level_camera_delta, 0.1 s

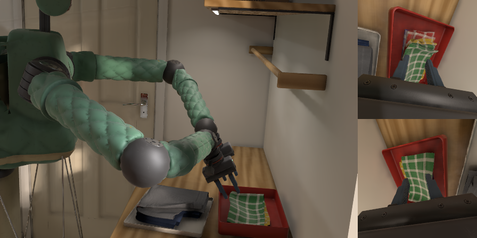R 213 598 1402, 50 86 -4, -86 50 8, 38. L 228 597 1571, 50 86 -4, 86 -50 -8, 38. Base. Camera 1529, 1 23 97, 100 -5 0

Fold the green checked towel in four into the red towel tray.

R493475501500500500500 L493475508500500500500 B500500500
